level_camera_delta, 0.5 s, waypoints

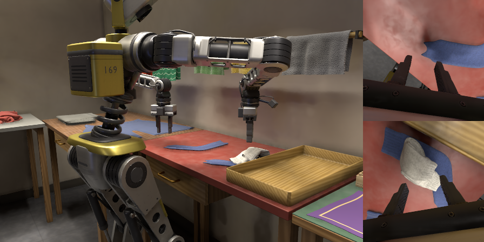R 258 269 1091, 0 100 0, -27 0 -96, 62. L -85 287 1323, 0 100 0, 94 0 -35, 45. Base. Camera 1130, 0 18 98, 100 2 0

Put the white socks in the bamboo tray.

R479511493500540500489 B500500500
